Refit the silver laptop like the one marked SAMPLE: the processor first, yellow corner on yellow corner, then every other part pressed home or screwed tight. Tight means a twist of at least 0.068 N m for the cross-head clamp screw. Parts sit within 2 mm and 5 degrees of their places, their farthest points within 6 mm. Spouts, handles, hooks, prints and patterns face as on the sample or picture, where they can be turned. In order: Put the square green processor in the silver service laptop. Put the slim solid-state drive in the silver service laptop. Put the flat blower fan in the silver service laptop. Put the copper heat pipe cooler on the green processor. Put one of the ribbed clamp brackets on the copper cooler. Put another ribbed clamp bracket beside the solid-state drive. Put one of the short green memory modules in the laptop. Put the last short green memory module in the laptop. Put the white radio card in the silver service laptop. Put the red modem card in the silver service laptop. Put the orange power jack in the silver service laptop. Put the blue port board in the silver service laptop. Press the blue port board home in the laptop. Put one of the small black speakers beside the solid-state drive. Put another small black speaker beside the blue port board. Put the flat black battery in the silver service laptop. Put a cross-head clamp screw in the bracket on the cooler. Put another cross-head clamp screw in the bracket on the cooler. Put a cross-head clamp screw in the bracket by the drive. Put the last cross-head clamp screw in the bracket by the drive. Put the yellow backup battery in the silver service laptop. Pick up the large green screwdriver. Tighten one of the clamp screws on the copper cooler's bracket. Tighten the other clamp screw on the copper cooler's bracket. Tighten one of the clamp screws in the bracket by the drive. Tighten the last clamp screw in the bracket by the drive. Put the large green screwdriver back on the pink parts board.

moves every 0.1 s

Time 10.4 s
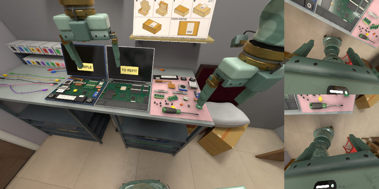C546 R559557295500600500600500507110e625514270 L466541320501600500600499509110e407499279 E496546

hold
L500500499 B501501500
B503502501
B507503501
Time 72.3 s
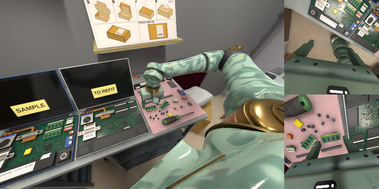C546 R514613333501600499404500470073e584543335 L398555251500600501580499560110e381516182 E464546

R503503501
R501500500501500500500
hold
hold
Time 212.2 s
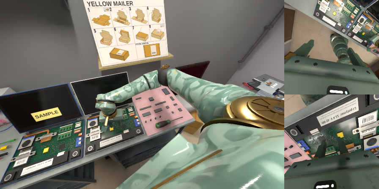C546 R465636315500600500401500485036e531562339 L392555258500600501580499560110e380513188 E464546

R559499508499533500500
R561500507498534500500
R562499506498533500500
R561499507499533500500
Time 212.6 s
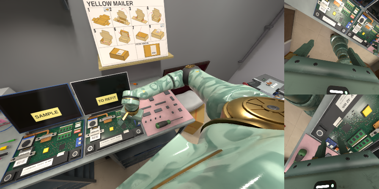C546 R491635318499600498406499534036e559564340 L392555258500600501580499560110e380513188 E464546

R560500507499533499500
R560500507498533499500
R559500507499533500500
R560500507499532501500
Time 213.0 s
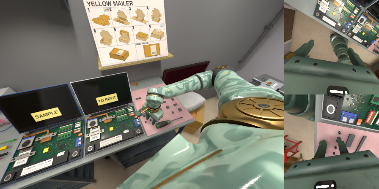C546 R518635321498600498435500576036e588560331 L392555258500600501580499560110e380513188 E464546

R558500507499528501500
R553500506499522500500
R540501505500513500500
R526502504500505500500
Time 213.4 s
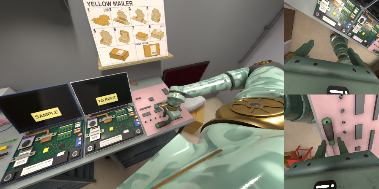C546 R540635324495600498463500593036e607548319 L392555258500600501580499560110e380513188 E464546

R514502502
R505501500500500499500
hold
hold
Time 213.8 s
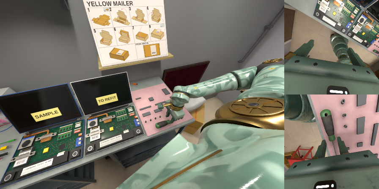C546 R544636325496600498464500593036e609546317 L392555258500600501580499560110e380513188 E464546

hold
hold
hold
R499500500
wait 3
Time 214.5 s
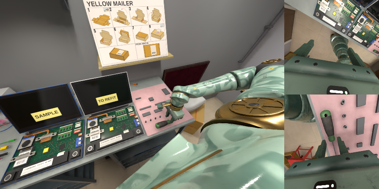C546 R543636325496600498464500593036e608546317 L392555258500600501580499560110e380513188 E464546

R500509499
R500517499500500501500
R500520499
R500518499
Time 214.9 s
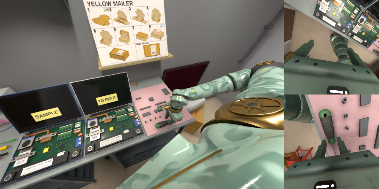C546 R543642325495600498464500593036e607549319 L392555258500600501580499560110e380513188 E464546

R500510499
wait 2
R500500500
hold
R500500500500500500464
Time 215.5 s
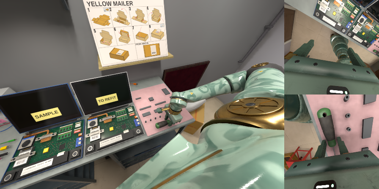C546 R543645324495600498464500593036e606550319 L392555258500600501580499560110e380513188 E464546

hold
hold
hold
R500494500 L505502502500501500460
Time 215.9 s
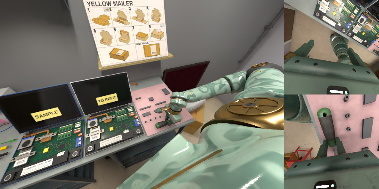C546 R543645324495600498464500593027e606550319 L392555258500600501580499560110e380513188 E464546

R500485500499500501500 L513506507501504501460
R493475498498499504500 L524511514505511503460
R481466495497497509500 L536517522509520505478
R466465493494494513500 L545521528513528505500
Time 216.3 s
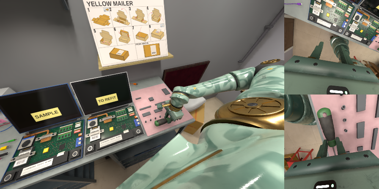C546 R539635324489599495462500593027e609546317 L402560265496600508589500546052e379514193 E464546

R451472491492493517500 L550523532517534504500
R442477490491493519500 L552523533519537503500
R439478489490493520500e481511518 L553522533520538500500
R439478489490492520500e477512520 L555522532520538497500
